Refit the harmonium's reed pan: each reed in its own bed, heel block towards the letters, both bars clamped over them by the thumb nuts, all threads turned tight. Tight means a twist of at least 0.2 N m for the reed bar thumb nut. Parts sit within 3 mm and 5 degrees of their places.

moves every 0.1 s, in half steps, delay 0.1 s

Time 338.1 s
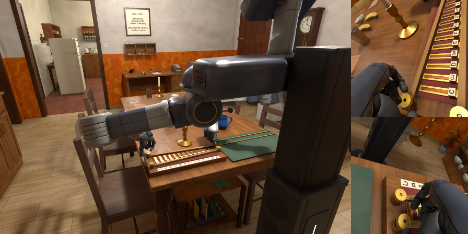C521 R558635501500600499484499401020t517522606i517571607m507543574r490540566l479539560e622565493 L467633472500600499463499407020t517478607i517428608m506457574r491460565l479461559e450552378

L496502518501452502500e492434543
L497504515503462501500e496442546
L500506512502472499500e499472535
R501498497 L498504505502482499500
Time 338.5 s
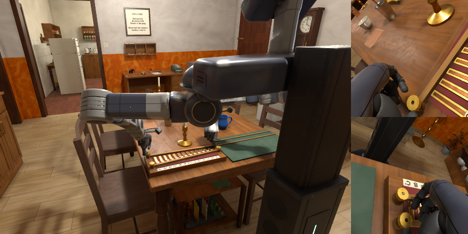C521 R558635501500600500484500401020t517522606i517571607m507543574r490540566l479539560e622565493 L466635476500600500491500400020t517478607i517428608m506457574r491460565l479461559e449541386

hold
R502498499
L503498498
hold
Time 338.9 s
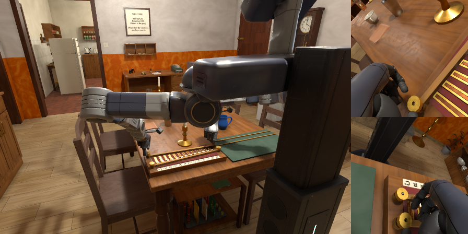C521 R558635501500600500484500401020t517522606i517571607m507543574r490540566l479539560e622565493 L466635476500600500495500400020t517478607i517428608m506457574r491460565l479461559e449541386

hold
R502512499500510500500t500501500i500499500 L502514499498514501500t500499500i500501500
R501524497500522500500 L502526499498526501500
R503518498500524500500 L503516498500530500500
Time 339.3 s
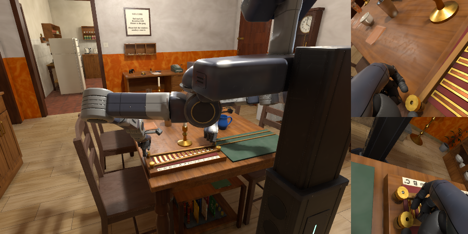C521 R557637501500600500479500402019t517523606i517571607m507543574r490540566l479539560e623566493 L466637476500600499487499401020t517478607i517429608m506457574r491460565l479461559e449542387

R503504498501524502500 L503504498500532500500
R501498497501524502500 L503498498501532502500
R502498499498522501500t500504500i500496500 L503498498501530502500t501496500i501504500
R503500501498514501500i500495500 L503498501500520500500i501505500e503518505
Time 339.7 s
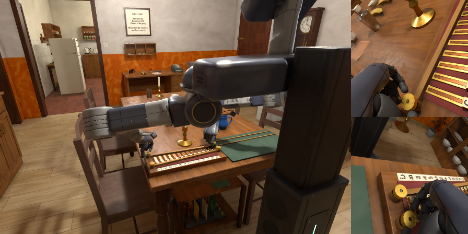C521 R557638501500600500461500408018t517523606i517570607m507543574r490540566l479539560e628569491 L466639476500600500464500407019t517477607i517429608m506457574r491460565l479461559e450554382

R502500499t500504500 Lt501496500i501505500
Rt501500500i500495500 Lt500499500i500505500
Rt500498500i501495501 Lt499502500i500505500
Ri501495500 Li500505500
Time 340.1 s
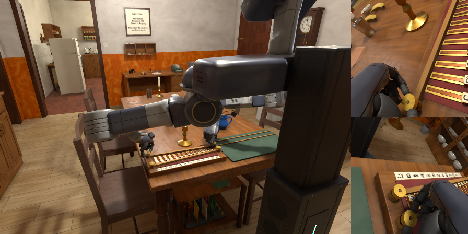C521 R557639501500600499457499410013t517525607i518563608m507543574r490540566l479539560e630569491 L466639476500600500459500409013t517475607i518437608m506457574r491460565l479461559e450556383

Rt500501499i500499499 Lt500499499i500501499
Rt500505499i500498498m500500498r500501498l500500498 Lt500495499i500503498m500500499r500500499l500500499
Rt501508498i501495497m500500497r500500497l501500497 Lt501493498i501505497m500500497r500500497l501500497
Ri501494497m500500497 L501498497t500493498i501506497
R503498498500508500500t500507498i501492497m500500497r500500497l501501497 L502498499500506500500t500493498i501508497m500500497r500500497
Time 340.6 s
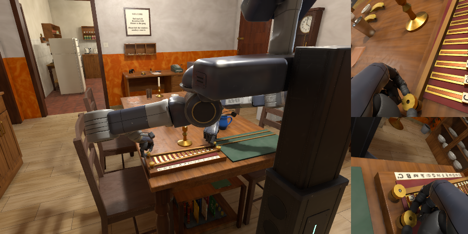C521 R557639501500600500457499410011t517527607i518563608m507543571r490540563l479539557e630569491 L466639476500600499459500409011t517473607i518437608m507457572r491460563l479461557e450556383

R503498498502542499500m500500497r500500497e544502492 L502498499500540500500m500500497r500500497l501499497e511550508
R503500501502578499500m500500497l500500498 L504498500500574500500m500500497
R503500501501594502500t501506497m500500497r500500497l500500498e590512473 L504498500500590500500t500494497m500500497r499500497
R504500500501596502500 L506500499500592500500m500500497r499500497l500500498
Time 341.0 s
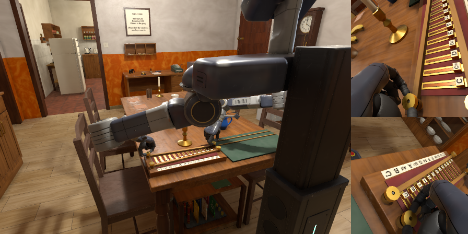C521 R558639501500600500425501434010t517528607i518563608m507543568r491540561l479540555e639570489 L466639476500600499428499431010t518472607i518437608m507457569r491460560l480460554e452564386

R504500500500588500500i501493497m500500497r500501497l500501498e567494476 L506500499500584500500e511500585
R504500500500580500500 L505498497500576500500m500500497r500499498l500500498
R503500498500576500500m500500497l500501498e536488487 L503498498500572500500
R503500496500572500500m500501498r499501498e527524474 L503498498500568500500
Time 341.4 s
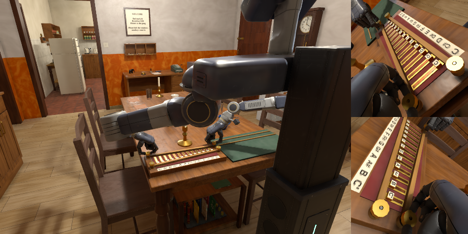C521 R558639502501600500400501501010t517528607i518563608m507543565r491541558l479541553e656569483 L467639476500600500400500494010t518472607i518437608m507456565r490459557l479460552e455564407

R503500496500568500500e518556462 L503498498501566502500t499495497m500499498r500499499l500499499
R503500496500572500500 L504498495501568502500e525482573
R502500495500578500500m500501499r500502499l500501499 L504498495498574501500
R503498496502572499500t501504498i501495498r500501500 L503498496498566501500t499496498i501505498
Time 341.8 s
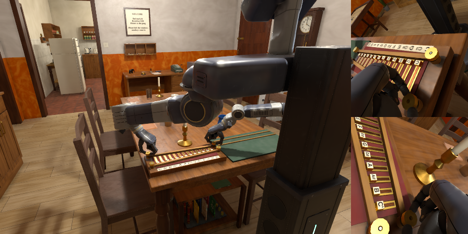C521 R559639502500600500412500547011t517528607i518564608m507544563r490541556l478541552e659578477 L467639476500600501408500539010t518472607i518437608m507456563r490459557l478459551e459562419

R501498497502540499500t500501500i500499500m500499500r500499500l500500501 L503498496501536502500t500499500i500501500m500500501
R499500498502500499500t500499500i500501500m500499501l500499501 L502498499501500502500t500501500i500499500
R498500497499458498500t500497500i500503500r500499500 L502500499500460500500t500503500i500498500e487500477
R498502497499430498500t500496500i500504499 L502502499500430500500t500504500i500497499
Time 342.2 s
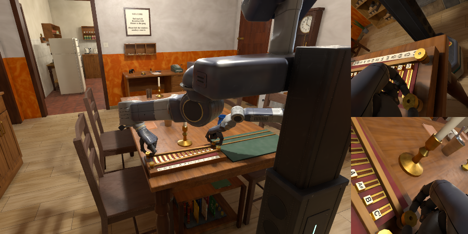C521 R558639501500600500417500556013t517527607i517566608m507544564r490541556l478541552e658583474 L468639476500600500412500548013t518473607i518435609m507456564r490459557l478459551e461561423

R500500500500424500500t499495500i499505499m500500501r500500501l501500501 L499500498500422500500t499505500i499493500m500501501r500501501l500501501
R501498502500428500500t499496500m500499505r500499502l500500503e493442536 L499498498500426500500t499505500i499494499m500501505r500500504l500501504e472508429
R500498500500430500500t500499499m500499507r500499506l500499503 L499498498501428502500t499502499m500500506r500501504l500501503
R500498500500428500500i500501500m500499507r500499504 L499498498501428502500t499499499i500499500m500500506r500501507l501501506
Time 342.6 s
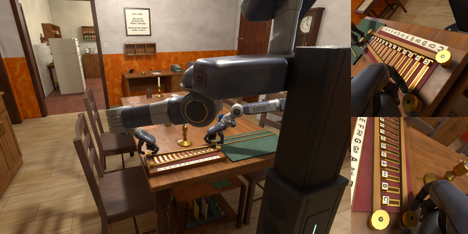C521 R558639502501600500400501504020t516522607i517570607m507543568r490540559l478541554e657571482 L467639476499600499400499493021t517479607i517429608m507457568r490459560l478460554e455563408

R499498498499422503500m499501505r500500503l501498503 L499498498502422499500m500500505e482506423
R498498497499416503500m499501504r500500502l501499503 L497498499502418499500m500500504
R500498496500412500500r500500502l501499503 L497498499500412500500r500500502l500500502e490492421
R500500496500406500500r500500502 L499498498500408500500
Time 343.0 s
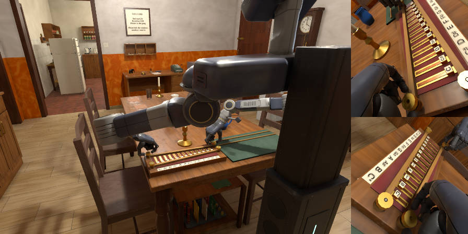C521 R558639501500600500417500444019t516523606i517571608m506544574r490540563l479539557e645572486 L467639476500600499424499435019t517477606i517429608m507456573r490460565l479461559e452563390

R501498497500416500500r500500502l500500502 L501498497503418501500e491464450
R501498497500444500500r500500502 L503498496502444499500
R502500499500464500500 L502496499502464499500e493462499
R502500499500472500500 L502498499501470502500
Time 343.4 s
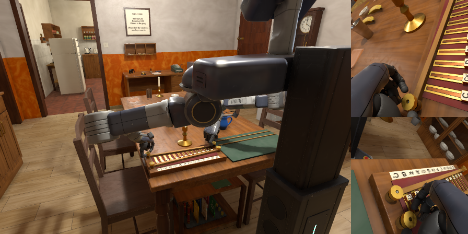C521 R557639501500600500452499412019t516523606i517571608m506544574r490540565l478539559e632571490 L466639476500600500462500408019t517477606i517429608m507456574r491460566l479461559e450554383

R503500498500472500500e467490507 L501498497499472503500
R503500498502472499500 L501498497500472500500
R501498497502472499500 L502500499500472500500
R502498499500472500500t501502500i500498500 L502498499500472500500t500498500i500503500
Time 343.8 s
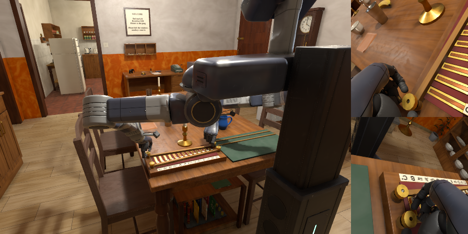C521 R557638501500600500473500404019t516523606i517571608m506544574r490540565l478539559e625569491 L466639476500600499483499401019t517477606i517429608m507456574r491460566l479461559e449543388

R502500499500482500500t501505500i501495500 L502496499502480499500t501495500i501505500
R502500499500494500500 Li501506500
Ri500495500 Li501506500
Rt499497500i500495500 Lt500503500i501505500
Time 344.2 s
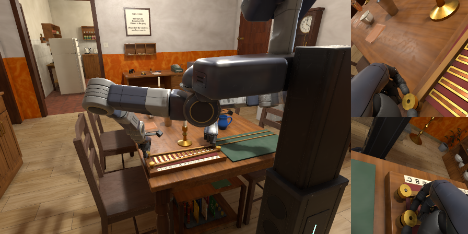C521 R557639501500600500481500402013t517527607i518566608m506544574r490540565l478539559e622568492 L466639476500600500491500400013t517473607i518435608m507456574r491460566l479461559e449536392

Ri500495500 Li500506500
Ri501495500 Lt500500499i500502498
Rt500502499i500499499 Lt500495498i500504497m500500498r500499498l500499498
Rt501505499i501497498m500500498r500501498l501501498 Lt500492498i501506496m500500497r500500497l501500497
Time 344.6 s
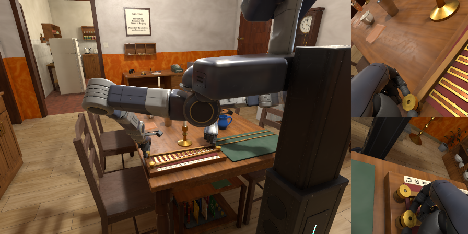C521 R557639501500600499481499402014t516524606i518563608m506544574r490540565l478539559e622568492 L466639476500600500491500400013t517474606i518437608m507456573r491460565l479461559e449537392

Rt501508498i501494497m501500497r500500497 Li501506497m500500497
Ri501494497l501501497 Lt500494498i501508497m500500497r500500497l501500498
R503498498500510500500t501507498i501492497m500500497r500500497 L502500499498510501500m500500497r500500497l500500498
R503498498500522500500m500500497r500500497l500500498e521500500 L503500501498522501500m500500497l500500498
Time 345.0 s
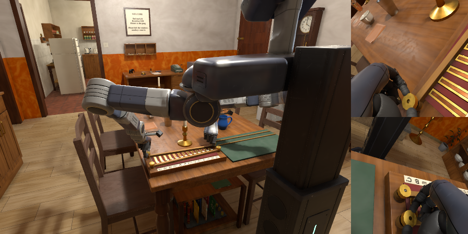C521 R557639501500600500480500402011t517527606i518563608m507544571r490540563l479540557e622568492 L466639476500600500490500400011t517472606i518437608m507456570r491460562l479461556e449536392

R503500498500526500500m500500497l500500498 L504500500500528500500m500500497r500500497l500500498e499580453
R502500499500528500500m500500497r500500497l500500498 L504500500502528499500
R501500497500528500500 L504500500502528499500m500500497r499499497l500499498e508572473
R503500496501528502500m500500497r500501497l500501498 L504500500500528500500e511570483
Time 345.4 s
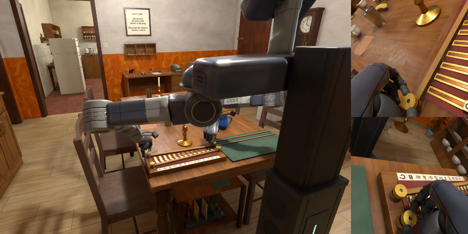C521 R557638501500600500458500409011t517528607i518563608m506544567r490540559l479540554e629569491 L466638476500600500468500405010t518472607i518436608m507456566r491460559l479460553e450553383

R503500496501528502500 L504500500500528500500m500500497l500499498
R503500498500534500500m500500497l500501498 L505500502500534500500e514556504
R503502498500560500500 L504500500500560500500m500499498r500499499l500499499
R503502498500586500500m500501498r499501499l500501498e581512473 L504500500500586500500
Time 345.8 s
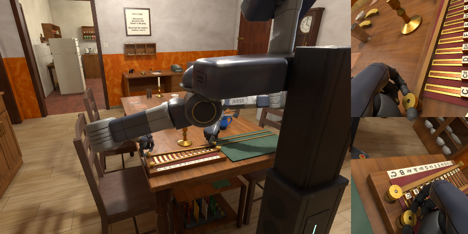C521 R558638501500600500431501428011t517528607i518563608m506544564r490541557l478541552e639572488 L466638476500600500439500420011t518472607i518436608m507456563r490459557l478459552e452565383

R504502500500592500500 L507500501500594500500
R503502498501590502500e570498473 L506500499500590500500r500498499l500499499
R503502498501586502500r500502499 L506500499500584500500
R505502497500578500500e539496483 L506500499500578500500
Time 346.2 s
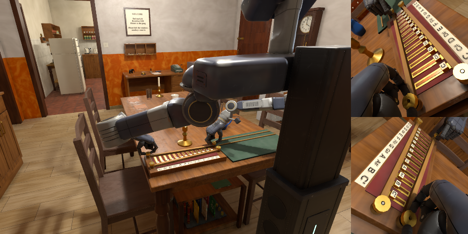C521 R558639502500600501401501488011t517528607i518563608m506545563r490542556l478542551e655571483 L467638476500600500403500477011t518472607i518436608m507455563r490457556l478458551e454566402

R504502495500572500500e526534469 L505500497500574500500
R502502495500572500500e516566455 L505500497498572501500
R502502495500576500500 L504500495499574503500e527476581
R502502495501578502500 L504500495501578502500
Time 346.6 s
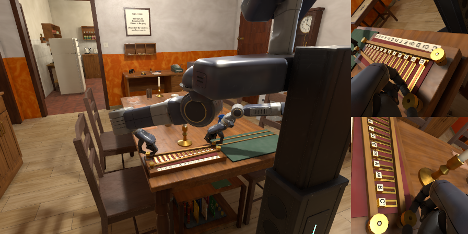C521 R559639502501600500410501543011t517528607i518564608m506545563r490543556l478542551e659581475 L467639476500600501406500533011t518472607i518436608m507455563r490457556l478458551e459563419

R501500497501568502500 L504500495498566501500
R501500497500536500500 L503500496498534501500
R501500497502510499500 L503500496498510501500
hold
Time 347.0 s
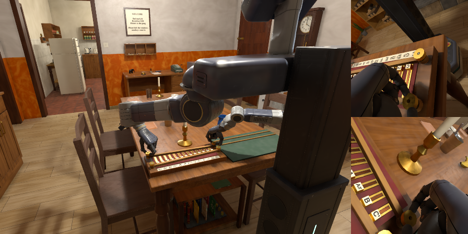C521 R559639502500600500427500568011t517528607i518564608m506545563r490543556l478542551e656590469 L468638476501600500420500560011t518472607i518437608m507455563r490457556l478458551e463562426

hold
L501498497500500500500
hold
hold
hold
L501498497500500500500
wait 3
R499500498t500504498i501493497 L503500496501498502500t499496498i501507497
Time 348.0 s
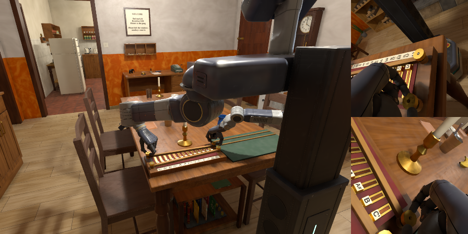C521 R559639502500600501427500568011t517528607i518564608m506545563r490543556l478542551e656590469 L467638476501600500420501560011t518472607i518436608m507455563r490457556l478458551e463562426

R499500498500492500500t500502499i501497499 L503500496501492502500t500498499i501503499
R498500497500462500500t500499500i500501500 L501500497501462502500t500501500i500499500
R498502497500434500500t500498500i500502500 L501500497500432500500t500502500i500498500
R499500498500424500500t500496500i500503500 L499500498500420500500t500504501i499497500e470512434
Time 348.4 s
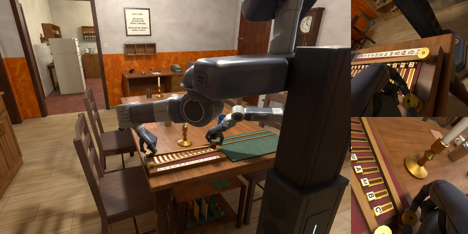C521 R558639502500600500411500546013t517527607i517565609m506545563r490543556l478542551e659582474 L467639476500600500407500536013t517473607i518435609m507455563r490457556l478458551e460564419

R498498501500424500500t499495501i499504500 L499500498500420500500t500504500i499496500
R499498503500428500500t499494501i499505500m500499505r500499502l500499501 L500498500500422500500t500506500i499494499m500501505r500501502l500501501
R500498500500426500500t500498499m500500506r500498506l501498505 L500498500502422499500t500502499m500502507r500502506l501502505e480512419
R501498497498420501500i500502499m500500507r500498504l500498504 L499498498503416501500t500500499i500498499m500501508r500501505l500502504
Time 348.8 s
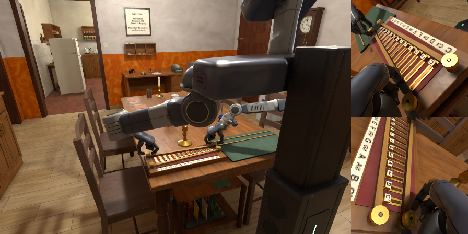C521 R558639502501600501401501490021t516521607i517570608m506544567r490542558l478541552e655572482 L467639476500600499403500476021t517479607i517429608m507456567r490458558l478459552e454566402

R498496497499414503500t500502499m500500506r500499507l501498506 L497498499501412502500m500500506r500501503l501502506e490506412
R498498497499410503500t500501500m500499505r500499505 L499498498500410500500m500500505r500502504
R501500497500410500500r500499505l501500504 L498500497502408499500l501501504e494484428
R500498496500420500500m500500502r500500502l500500502 L499498498502418499500e489458451
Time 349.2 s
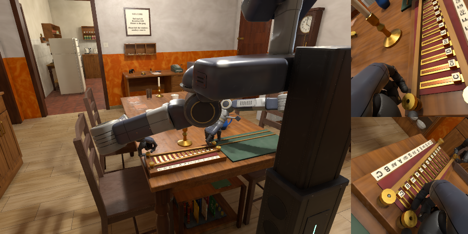C521 R558639501500600500423500436019t517523606i517571608m506544573r490540564l479539558e645573486 L466639476499600499434499425019t517477606i517429607m507457573r490460563l479461558e453567387

R501496497500440500500r500500501 L501496497500436500500r500500502
R503500498500452500500l500500501 L501498497501450502500e489452501
R503500498500456500500 L501498497501454502500r500499501
R502500499500458500500t500501500i500499500 L503498498500454500500t500499500i500501500r500499501e495472507
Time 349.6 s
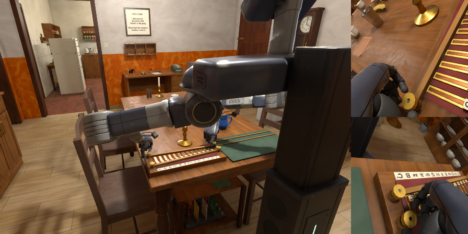C521 R558639501499600500463499407019t517523606i517571608m506544574r490540566l479539560e628570491 L466639476499600499480499402019t517477606i517429607m507457574r490460565l479461559e450553381

R502500499500468500500t501505500i501495500 L503498498502466499500t500495500i500505500
L502498499
R501498497502498499500i501495500 Li501505500
R503498498t500497500i500495500 Lt500498500i501505500
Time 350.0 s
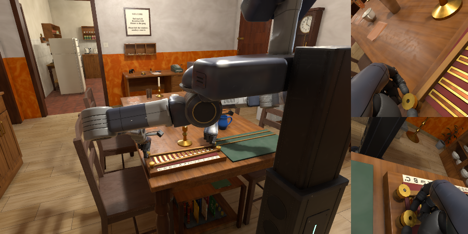C521 R557639501500600500477500403013t517527607i518566608m506544574r490540566l479539560e624569491 L466639476500600500495500400013t517473606i517434608m507457574r490460566l479461559e450553381

Ri500495500 Lt500503500i501505500
Ri500495500 Lt500501500i500501500
Rt500502499i500499499 Lt500497498i500502498m500500499r500500499l500499499
Rt500506499i501497498m500500497r500500498l500500498 Lt500494498i501505497m500500497r500500497l501500497
Rt500508498i501495497r500500497l501500497 Lt500494498i501506497
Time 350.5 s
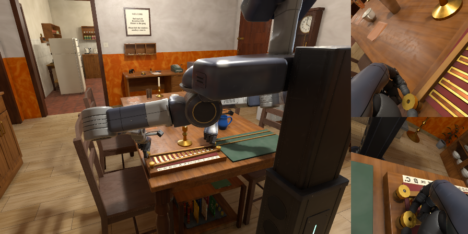C521 R557639501500600500477500403014t517525606i518563608m506544574r490540566l479539560e624569491 L466639476500600500495500400012t517473606i518436607m507457574r490460565l479461559e450553381

Rm500500497 Lt500494498i501508497m500500497r500500497l501500497
R502500499500512500500t501507498i501492497m500500497r500500497l501501497 L502498499500512500500t500494498m500500497r500500497l500500497
R502500499500530500500m500500497r500500497 L502500499500530500500m500500497
R502500499500540500500m500500497l500500498e541506495 L503500501500542500500m500500497r500500497l500500498e508534498
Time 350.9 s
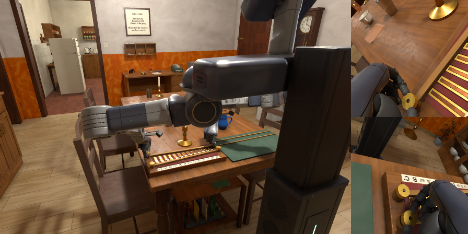C521 R558638501500600500466500406011t517528607i518563608m507544569r490540562l479540556e627570491 L466639476500600500484500401010t518472606i518436608m507457569r491460561l479461555e450553381

R502500499500544500500m500500497r500500497l500500498 L503500501500546500500m500500497r500500497l500499498e514568492
R502500499500544500500 L503500501500548500500e519578496
R502502499501558502500m500500497r500501497l500501498 L504498503500560500500m500500497r499499498l500499498e525586516
R503502501501578502500 L504500500500580500500e525576545
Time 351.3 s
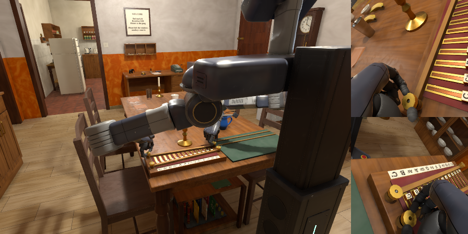C521 R558639501500600500433500425011t517528607i518563608m507544566r490540559l479540553e638572489 L466639476499600499447499415010t518472607i518436608m507457566r490460558l479460552e453569381

R504500500500586500500m500500497r500501498l500501498 L506500499500590500500
R504502500500588500500e569506471 L506500499500592500500m500499498r500499499l500499499
R504502500500586500500 L506500499499592498500
R503502498500582500500m500501499r499501499l500501499e545500477 L505500497499586498500
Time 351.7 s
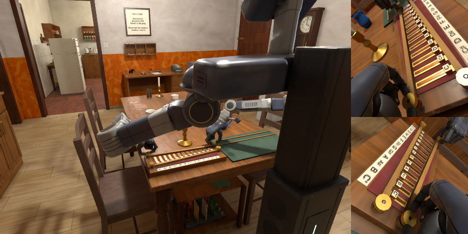C521 R558639502501600500401501483011t517528607i518563608m507544563r490541557l478541552e654573482 L467639476500600500405500469010t518472607i518436608m507456563r490459557l478459551e456572399

R503502496500576500500e531532465 L505500497500580500500m500499499r500499499l500499500
R503502496501574502500e517564452 L505500497499578503500
R503502496502578499500 L504500495498582501500e527472586
R503502496502582499500e482574451 L504500495500584500500
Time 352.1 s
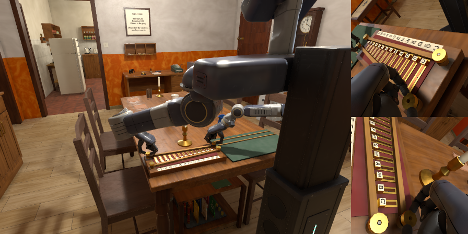C521 R558639502500600500406500534011t517528607i518564608m507545563r490542556l478542551e659580476 L467639476500600501403500522011t518472607i518436608m507455562r490458556l478458551e458568412

R501500497502570499500t501503498i501495498r500501500 L504500495500572500500t500497498i501505498
R501500497500538500500t500501500i500499500r500501500 L503500496498538501500t500499500i500501500
R499500498502496499500t500499500i500501500r500499500 L503500496498496501500t500501500i500499500
R498502497501452497500t500497500i500503500r500499500 L501500497499454503500t499503500i500497500e483506470
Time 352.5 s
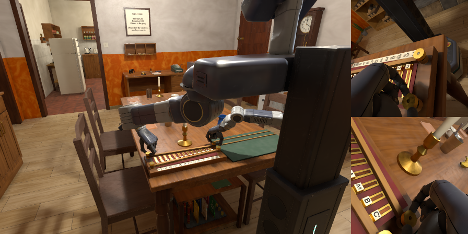C521 R559638502499600500424499565012t517528607i517564608m507545563r490542556l478542551e656592468 L467638476500600500417500556012t518472607i517435608m507455562r490458556l478458551e463565424

R498502497501426497500t500496501i500504500 L501502497501426502500t499504501i499496500
R500500500500420500500t499494500i499506499m500500502r500500501l500499501 L499502498500418500500t499505500i499494500m500501502r500501502l500501501
R501498502500422500500m500499506r500498503 L499498498500420500500t499504499m500501506r500503503l500500503e475514427
R501498502500422500500t500499499m500498507r500499506l501498505 L499498498500422500500t500501499r500501506l500501504
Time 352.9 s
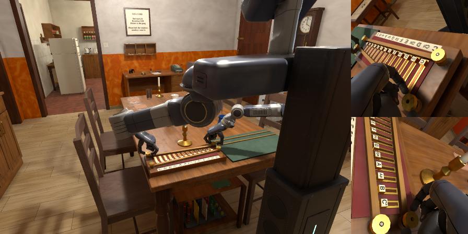C521 R558639502501600500401501513021t516522607i517570608m507544565r490541557l478541552e658576478 L467639476500600500400500502020t517478607i517430608m507456564r490459558l478459552e457568409

R500498500501418502500m500499507r500499504l501499503 L499500498500420500500m500500506r500501504l501502506
R499498498501414502500m500500506r500500503l501499506 L499498498501416502500m500500506r500500503e490518412
R498498497500410500500r500500502 L499498498501412502500m500500505r500500502l500501502
R498498497500408500500i500499500r500500502l500499504 L497498499502408499500m499500504r500500502l500500502e498504414
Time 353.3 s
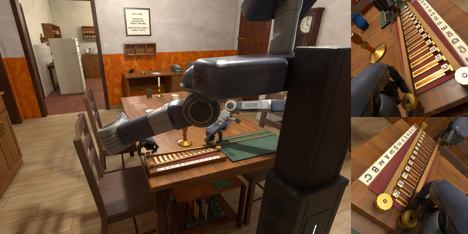C521 R558639502500600501414500450020t517523607i517571608m507543573r490540562l479540557e647575484 L467639476499600499419499441020t517477607i517429608m507456572r490460563l478461558e455572390

R500500496500408500500r500500502l500500502 L499498498502406499500r500500502
R501500497500416500500r500500502l500500501 L500498496500416500500m500500501r500500502
R501498497500426500500m500500501r500500502e418478521 L501498497500426500500r500500502
R503498496500432500500t500502500i500498500r500500502 L501498497500432500500t500497500i500503500l501501501e509512472
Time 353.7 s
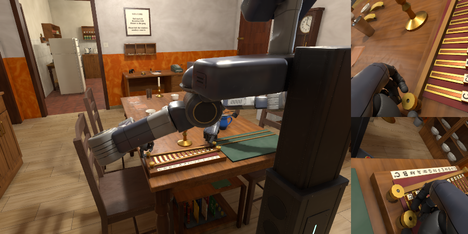C521 R557639501499600500461500408019t517523607i517570607m507544574r490540565l478539559e629571490 L466639476500600499472499404020t517477607i517429608m506456574r490460565l478460559e454568377

R503500498500454500500t501505500i501495500 L503498498503456501500t501495500i501505500
L502498499503482501500i501505500
Ri501495500 Lt500497500i501506500
Rt500498499i500495500 Lt499503500i500505500
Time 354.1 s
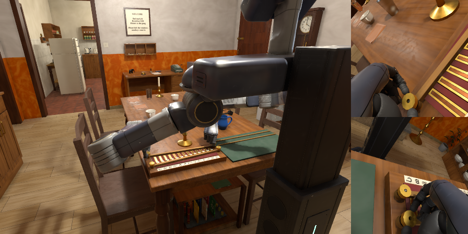C521 R557639501499600500481500402013t517527607i518565608m507544574r490540566l478539559e623570491 L466639476500600500492500400013t518473607i518434608m506456574r490460566l479461560e456572373

Ri500495500 Li500505500
Rt500500499i500499499 Lt500500499i500502499l500500499
Rt500504499i500498498m500500498r500501498l501500499 Lt500495498i501504497m500500498r500499498l500500498
Rt500507498i501495497m500500497r500500497l501500497 Lt500492498i501506496m500500497r500500497l501500497
Lt500495498i501505497m500500497
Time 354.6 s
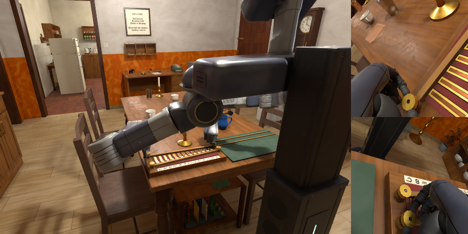C521 R557639501500600500481500402012t517527606i518564607m507544574r490540565l479539559e623570491 L466639476500600500492500400012t517473606i518437608m507456573r490460565l479461559e456572374

R502498499500502500500t501506498i501493497m500500497r500500497 L502498499500502500500t500495499i501507498m500500497r500500497l501499497
R502498499500524500500i501492497m500500497r500500497l501500498 L502498499498524501500m500500497r500500497e497498511
R502500499500552500500t500504499i501493498m500500497l501500498 L502498499498552501500t500495498i501507497m500500497l500500497
R502500499500564500500t500505498i501492497m500500497r500500497l500500498e566518486 L503500501500566500500i501508497m500500497r500500497l500500498
